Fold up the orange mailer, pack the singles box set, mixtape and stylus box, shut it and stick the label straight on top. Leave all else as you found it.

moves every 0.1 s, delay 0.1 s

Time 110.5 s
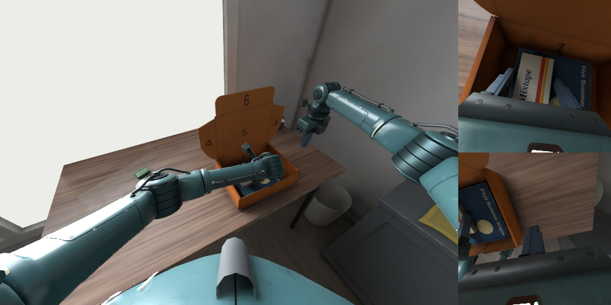C541 R573603379499600503590500544000e589549304 L514624364472577558590500543082e460576304

L492458496
L478464488499499500500e472491510
L463474480498498499500e459497508
L453486476496496498500
L449496473494494496500
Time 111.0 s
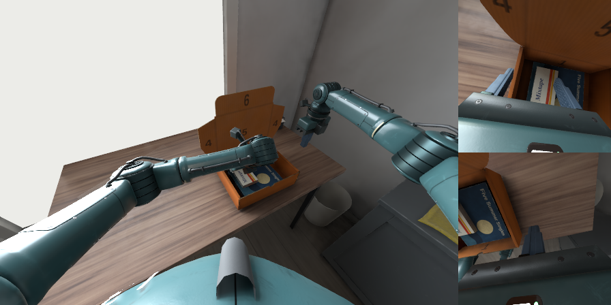C541 R573603379498600503590500544000e589549304 L502606358473578556589499545082e447572308

L449501472493493495500
L447501473493493495500e446498492
L446501476493493495500e441479495
L444501479493493495500e439468493
L444501488492493495500e443472486
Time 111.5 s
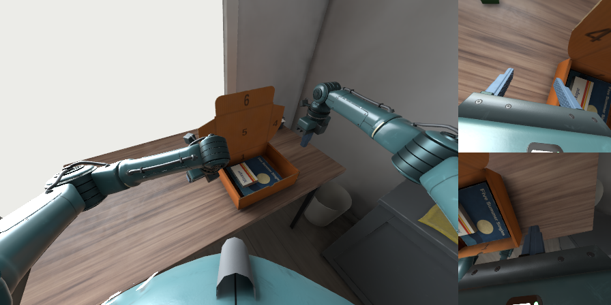C541 R573603379498600503590500544000e589549304 L476605345475586545584497554082e417571305

L443502499492492495500e449481479
L444502512492492495500
L446501522492493494500
L449501526493494494500
L449501528493494495500
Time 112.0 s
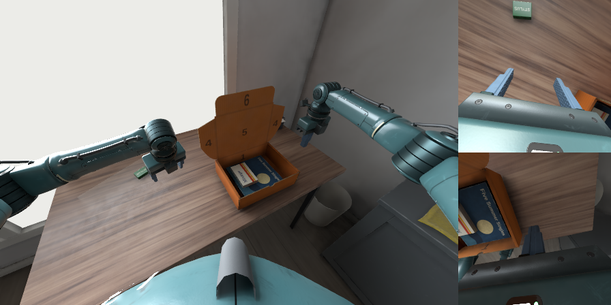C541 R573603379498600503590500544000e589549304 L443605349480594528575497566082e392561295

L449500528493493495500
L450500528493493495500
L450503528494494495500
L453508527494494495500
L461521522496495496500
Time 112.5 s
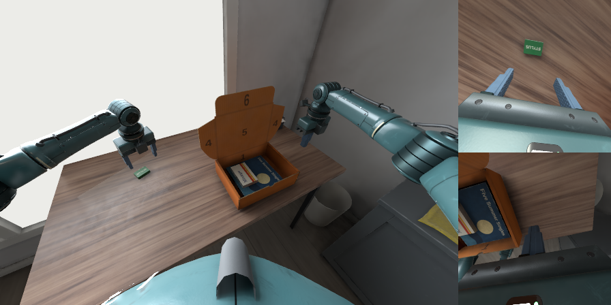C541 R573603379499600503590500544000e589549304 L417606363486598514568499574082e386558291

L472532516498497498500
L484530508499499500500
L495521503
L500512500
hold
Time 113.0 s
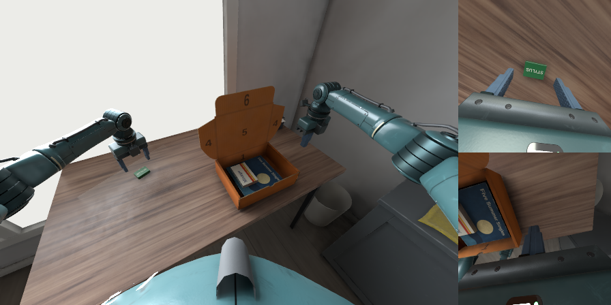C541 R573603379499600503590500544000e589549304 L404619371490599509564500577082e390561293

hold
hold
L500510501
L499520502
L499526501500499500500
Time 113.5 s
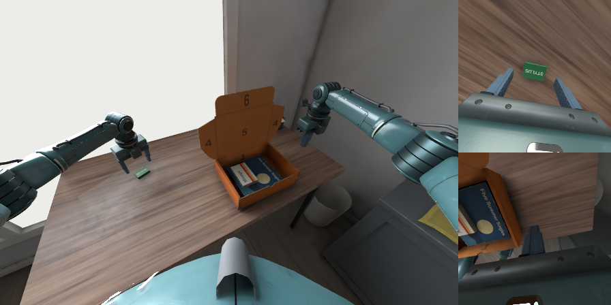C541 R573603379499600503590500544000e589549304 L404623371489599509564500577082e391562293

L499525500
L500517500500499500500
L500507500
hold
L500500500
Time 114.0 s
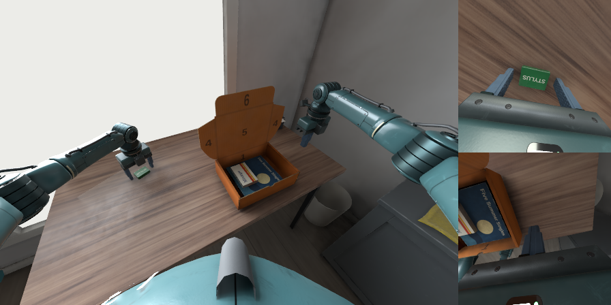C541 R573603379499600503590500544000e589549304 L404632372489599509563500578082e394566294

hold
hold
L500501500
L500502500
L500503500
L500503500
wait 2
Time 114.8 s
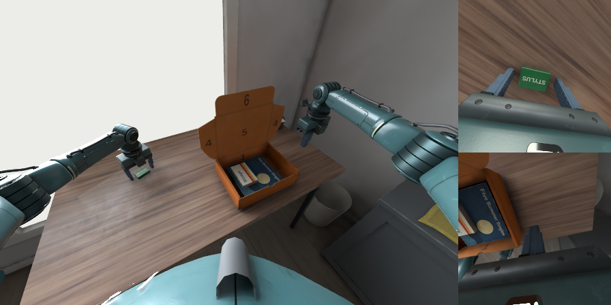C541 R573603379499600503590500544000e589549304 L404633372489599509563500578082e394567294

hold
L500500500500500500495
hold
L500500500500500500495
L500500500500500500495
L500500500500500500495
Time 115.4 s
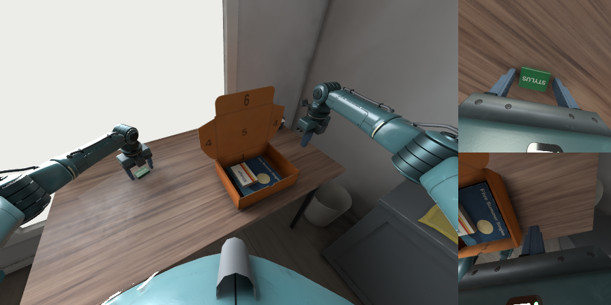C541 R573603379499600503590500544000e589549304 L404633372489599509563500578072e394567294

L500500500500500500495
L500500500500500500495
L500500500500500500495
L500500500500500500495
L500500500500500500495
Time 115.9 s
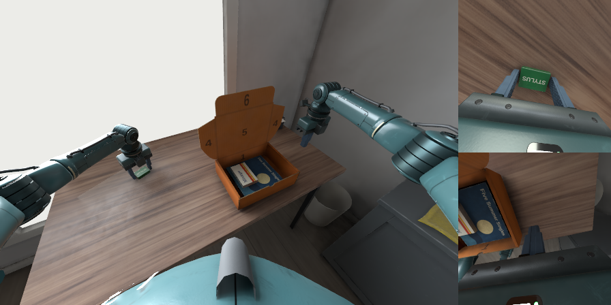C541 R573603379499600503590500544000e589549304 L404633372489599509563500578060e394567294

L500500500500500500495
L500500500500500500495
L500500500500500500495
hold
R497500495500501500500 L500494500500500500495
